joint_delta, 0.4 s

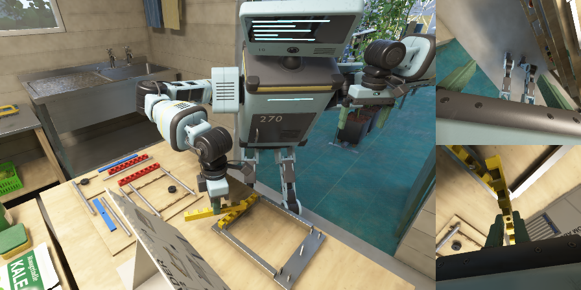R joints -46 131 72 97 99 -83 -58, 535 -286 114, -1 0 -100, 97 24 -1, 17. L joints 148 46 -87 127 -59 97 -97, 352 175 275, 0 0 -100, 0 -100 0, 110. Torso joints 376. Base. Camera 1002 -268 597, -86 -1 -51, 0 100 -2

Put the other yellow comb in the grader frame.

R470606521444505507453491 L496501497502496497500500 T503 B500500500
